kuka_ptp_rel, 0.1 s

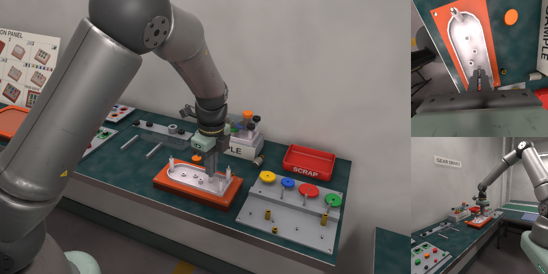R joints 84 33 40 111 -29 46 -72, 330 -375 65, 0 -1 -100, 71 -71 0, 5. Torso joints 517. Base. Camera -342 -247 601, 83 -14 -54, -16 -99 0

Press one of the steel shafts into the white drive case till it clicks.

PTP_REL {A1 0.31, A2 -0.09, A3 0.26, A4 -0.08, A5 0.39, A6 0.22, A7 -0.40}
GRIP(19.6)
